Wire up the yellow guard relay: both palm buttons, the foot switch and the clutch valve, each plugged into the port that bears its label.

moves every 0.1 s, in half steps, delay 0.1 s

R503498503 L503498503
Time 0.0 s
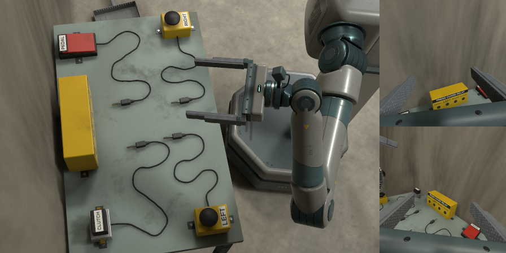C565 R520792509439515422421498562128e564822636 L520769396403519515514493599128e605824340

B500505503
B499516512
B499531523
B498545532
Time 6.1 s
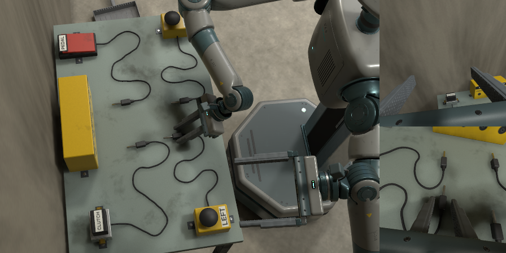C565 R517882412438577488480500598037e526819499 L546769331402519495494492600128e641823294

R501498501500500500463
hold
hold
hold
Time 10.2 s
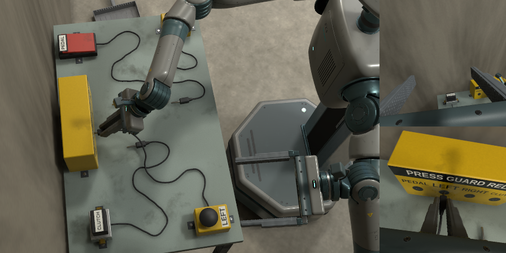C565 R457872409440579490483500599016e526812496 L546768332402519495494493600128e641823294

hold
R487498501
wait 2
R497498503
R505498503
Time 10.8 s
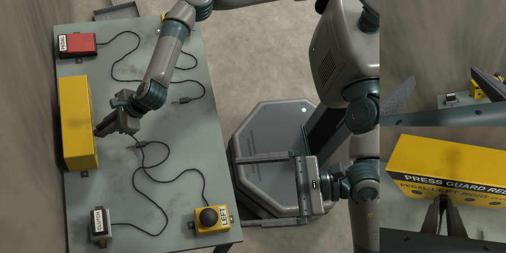C565 R455872409440579490483500599016e527812495 L546769331402519495494492600128e641824294

hold
R505498503
hold
hold
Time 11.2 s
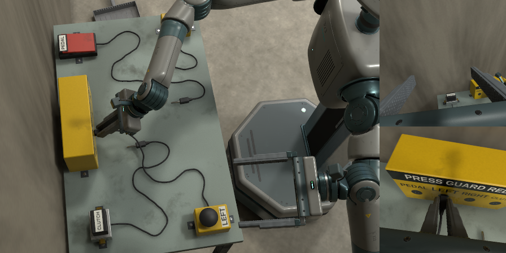C565 R455872409439578489483500599016e526812496 L545769331402519495494492600128e641824294

hold
R504496502500500500518
R503496503500500500519
R507488502
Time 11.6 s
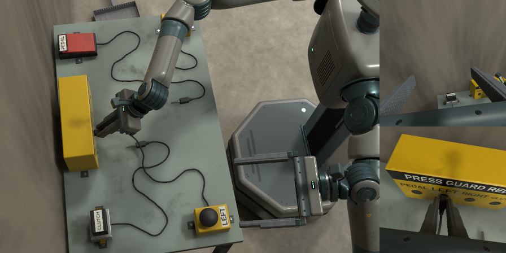C565 R455872409439578489483500599030e526812496 L545769331402519495494492600128e641824294

R514478504499500501504
R532458509
R551446516
R573446529e493460543
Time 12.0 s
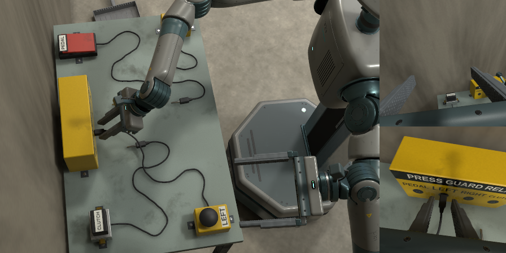C565 R457869409438578489483500599039e526811498 L545769331402519495494492600128e641824294

R590456541501498499500
R602474552
R607486558501496499500
R608496562
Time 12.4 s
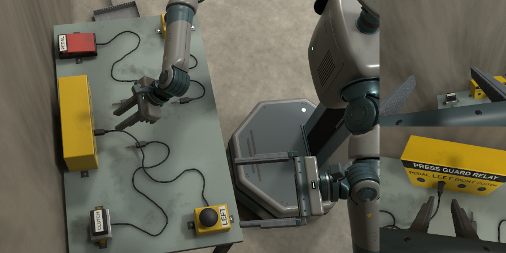C565 R471861415438578488482500598039e525804507 L546769331402519495494492600128e641824294

R609498564500496497500
R611500565
R611500565501496499500
R611504565
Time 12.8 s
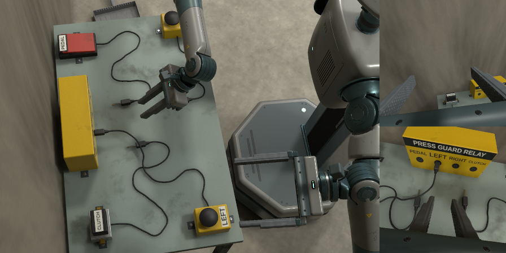C565 R490860425439578487479501598039e524804519 L546769331402519495494492600128e641824294

R609510564501496499500
R608520562
R607528561502498496500
R598534557502498496500
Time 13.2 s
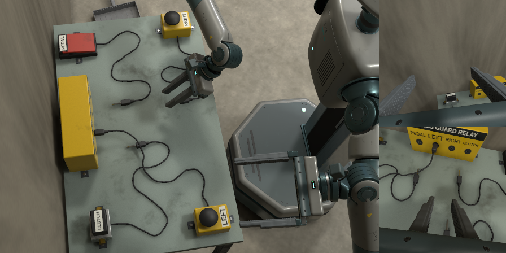C565 R509862436439578485477500597039e524804527 L546769331402519495494492600128e641824294

R586536549
R566530538
R545522527
R525512516
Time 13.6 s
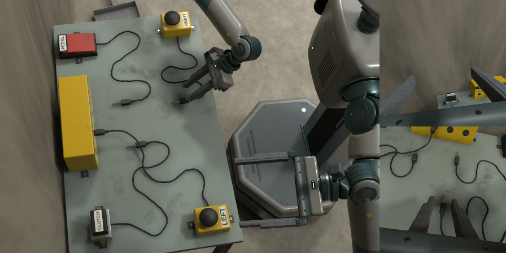C565 R524868444440578485476500597039e524808529 L546769331402519495494492600128e641824294

hold
R504500504500500500500
hold
hold
R499508501
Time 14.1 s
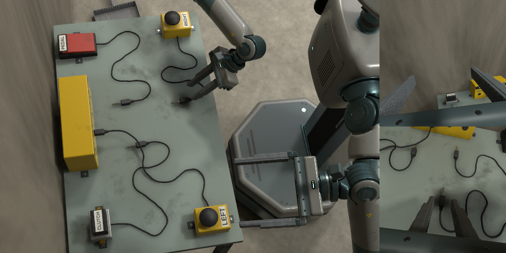C565 R527869446440579485476500597039e524810529 L545769331402519495494492600128e641824294

R494518500500498500497
R487534498
R482546497
R482550497
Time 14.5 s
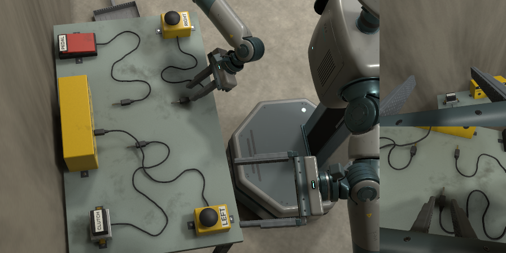C565 R526872446440579485475500597036e525812530 L546769331402519495494492600128e641824294

R485546498
R489534499
R494524500
R497512500
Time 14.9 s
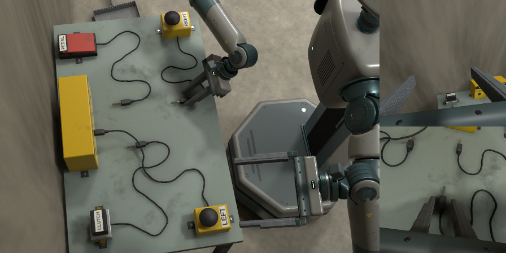C565 R523880445440579485475500597036e525817531 L545769331402519495494492600128e641824294

R499504501
hold
R501500501500500500464
hold
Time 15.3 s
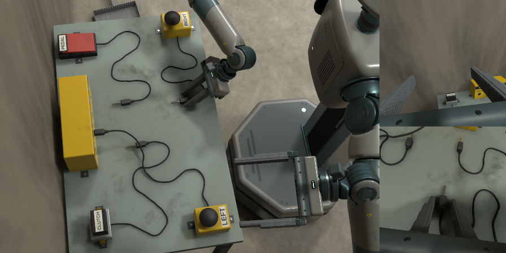C565 R522882445440579485475500597036e525818531 L546769331402519495494492600128e641824294

hold
hold
R501496501
R497486500
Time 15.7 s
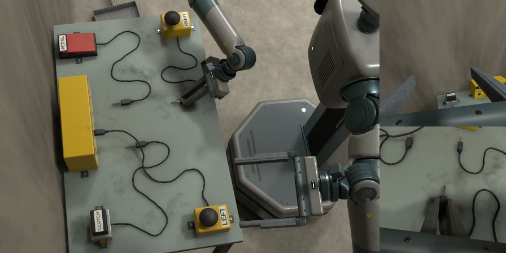C565 R522882445440579485475500597016e525818531 L546769331402519495494492600128e641824294

R490474498
R476454494
R460438488
R435440480500502500500
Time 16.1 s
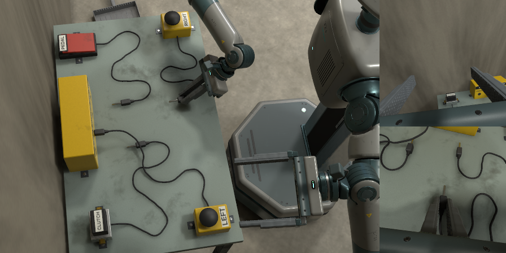C565 R519877444440579485475500597016e525815531 L546769331402519495494492600128e641824294

R412454473499504501500
R396474467499504501500
R386488465499506501500
R382496463
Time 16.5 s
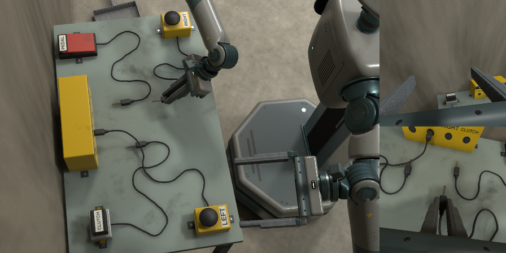C565 R504870439440579486477500597016e525809531 L546769331402519495494492600128e641824294

R382500463499506501500
R382500463499506501500
R385502463500506503500
R393502469500504503500
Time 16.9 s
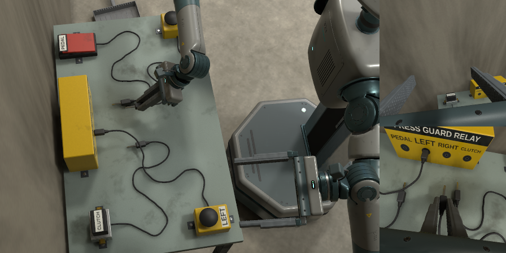C565 R483871432440579489481500598016e524809525 L545769331402519495494492600128e641824294

R405504474
R427504484
R450504491
hold
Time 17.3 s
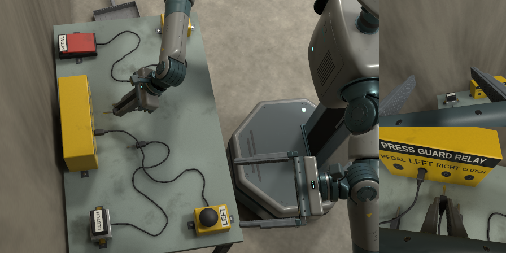C565 R467872427440579490483500598016e524810518 L545769331402519495494492600128e641824294

R490498501
hold
R501498501
hold
R501498501
R493498498
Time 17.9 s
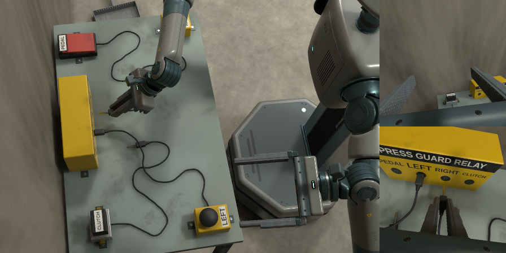C565 R464872427439579489483500598016e524810517 L546769331402519495494492600128e641824294

R485498498499502501500
R478500496
R473500497
R470498497
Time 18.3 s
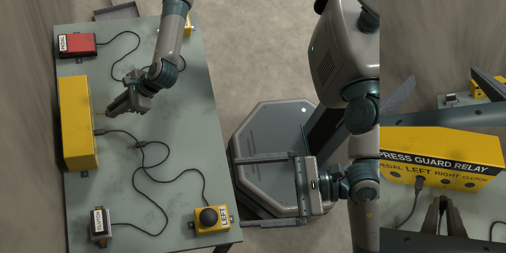C565 R461872426439578489483500599016e524811516 L546769331402519495494492600128e641824294

R468496497
R465496496
R462498493
R461498495
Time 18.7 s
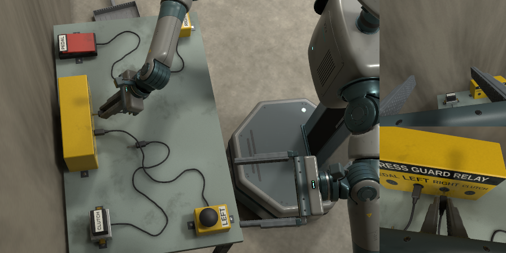C565 R456872425439579490484500599016e524811513 L546769331402519495494492600128e641824294

R465498496
R469500498
R480500499
hold
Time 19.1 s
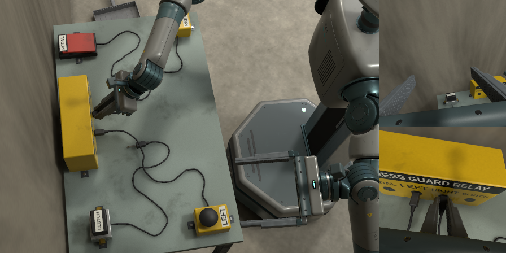C565 R452872425440579490484500599016e524811510 L546769331402519495494492600128e641824294

hold
hold
R496498501
R505498503
hold
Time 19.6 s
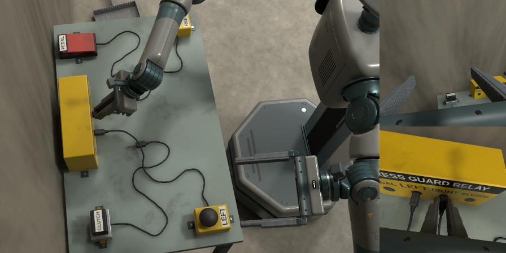C565 R452872425440579490484500599016e524811510 L546769331402519495494492600128e641824294

R507498502
hold
hold
hold
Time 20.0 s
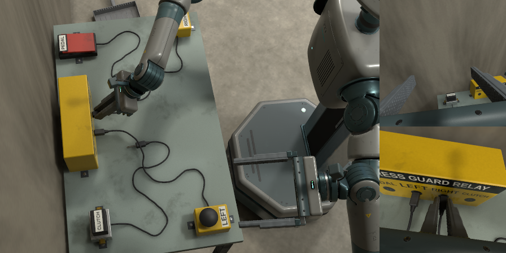C565 R452872425439578490483500599016e524811511 L545769331402519495494492600128e641824294

R504498502500500500518
R503496500499500499520
R510488502
R517476507500500500503
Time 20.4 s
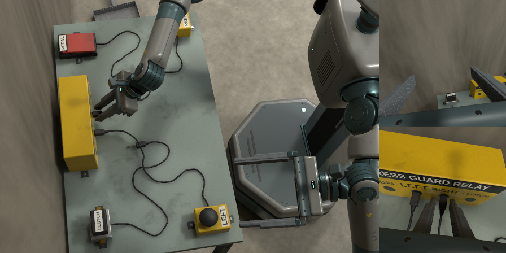C565 R452872424439578489483500599036e524811511 L546769331402519495494492600128e641824294

R539456514
R560442522501498499500
R581446538500496494500e499458557
R599464552502494490500
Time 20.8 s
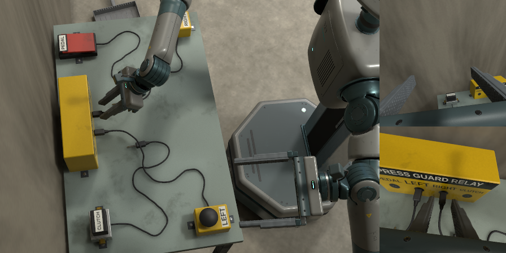C565 R458866426439578489483500599039e524808515 L545769331402519495494492600128e641824294

R609490566502494487500
R612514572504494486500
R602536570504494486500
R588548561504494489500
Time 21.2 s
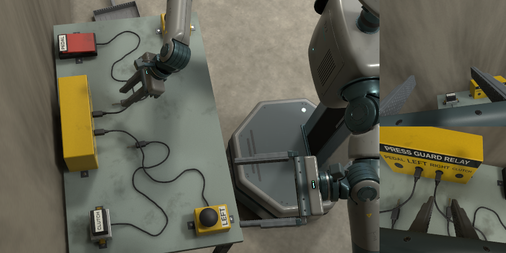C565 R475863436444582488480500598039e524804528 L546769331402519495494492600128e640824294

R565550544502496490500
R544540528502498493500
R522524516
hold
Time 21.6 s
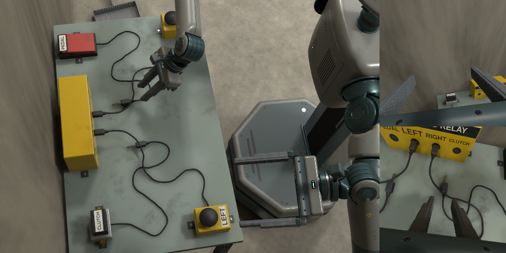C565 R487870444448585487477500597039e526807537 L546769331402519495494492600128e640824294

R505502503
hold
hold
R500508503
R497520503500500500494
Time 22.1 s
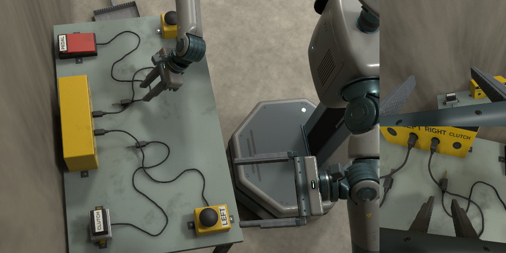C565 R488872445449585488477500597039e526808538 L546769331402519495494492600128e640824294

R493540501
R489552499
R476546497498500504500
R462530493498500510500
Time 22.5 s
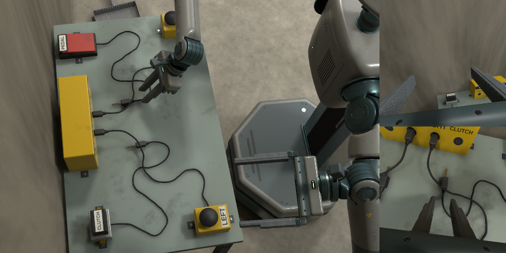C565 R487878445449585488477500597033e526812537 L546769331402519495494492600128e640824294

R454512490496500514500
R451502490496500514500
R457498490496500514500
R462496493496500514500
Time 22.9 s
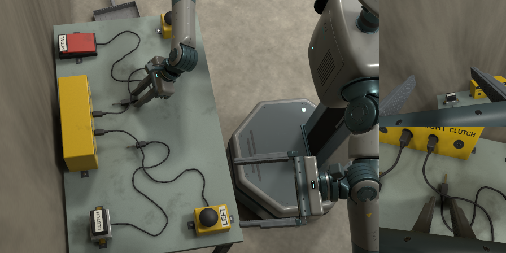C565 R480882443444582487477500597033e526815536 L546769331402519495494492600128e640824294

R472498495496500514500
R479498497496500511500
R487498498498500507497
R494496500498500504509
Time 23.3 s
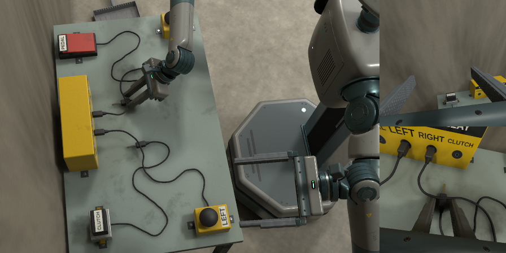C565 R474882442438577486477500597033e526817535 L546769331402519495494492600128e640824294

hold
R501498501499498501490
R501498501500498500490
R501498501500500500490
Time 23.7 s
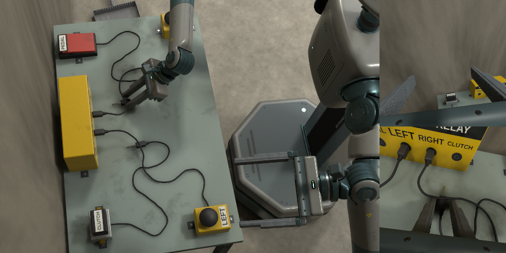C565 R473882441437576485477500597032e526817535 L546769331402519495494492600128e640824294

R501498501
hold
hold
R501498501500500500490
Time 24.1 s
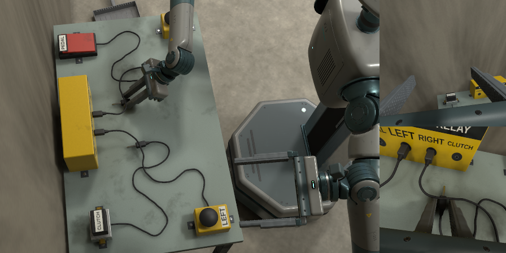C565 R473882441437576485477500597022e526817535 L546769331402519495494492600128e640824294

R501498501500500500490
R501498501500500500492
R501498501500498500492
R504498502500498500492
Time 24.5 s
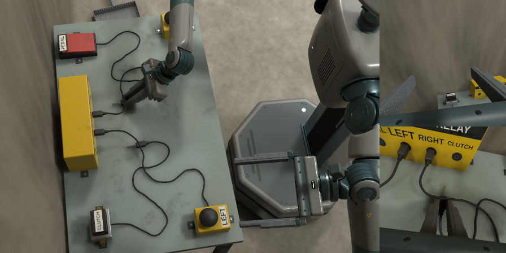C565 R473882441437576485477500597016e526817535 L546769331402519495494492600128e640824294

R511498504
R522496507
R543494513
R561492518
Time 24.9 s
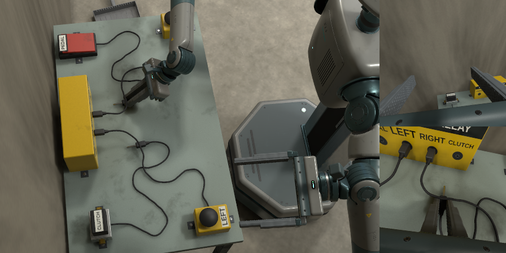C565 R475882441437576485476500597016e526817536 L545769331402519495494492600128e640824294

R574492520
R577492520
R563494517500502500500
R543496513
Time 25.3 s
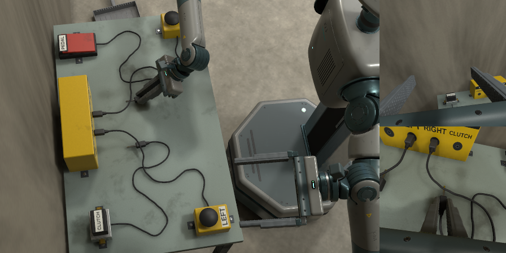C565 R486881444437576484476500597016e526817539 L546769331402519495494492600128e640824294

R525498507
hold
hold
hold
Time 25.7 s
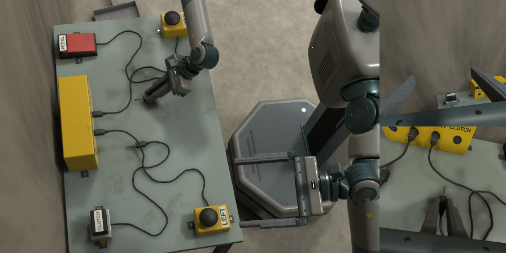C565 R492881446437576485477500597016e527818540 L545769331402519495494492600128e640824294

hold
R499486499
R496470493
R494446481
R489428467
